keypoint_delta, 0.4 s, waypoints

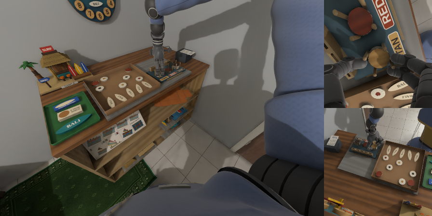R -25 399 697, -1 100 1, 20 1 -98, 46, tips 0 -35 159, 15 36 161, -15 31 158. Base. Camera 455, 0 74 67, 100 0 0

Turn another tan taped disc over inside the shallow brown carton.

R493460497495501503503501495t500499500i500499499m500502501 B500500500
